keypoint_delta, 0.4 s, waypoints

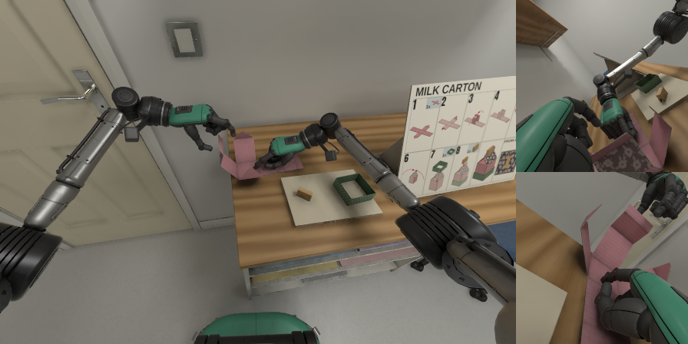R 52 461 432, -30 95 0, -95 -30 -4, 0, tips 32 78 94, 29 110 121, 5 40 64, -10 38 59, -22 37 55. L -101 327 407, 52 85 6, -84 52 -13, 42, tips 15 -9 118, 15 -89 121, 7 -43 74, -10 -40 66, -22 -39 59. Base. Head -2 41. Camera 450, 0 74 67, 100 0 0

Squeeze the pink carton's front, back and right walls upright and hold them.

R499508500508501501507502501t500499501i498486504m500500500r500500500l500500500 L493495502480514492525485502t500519506i501483503m500500500r500500500l500500500 B500500500 E499500
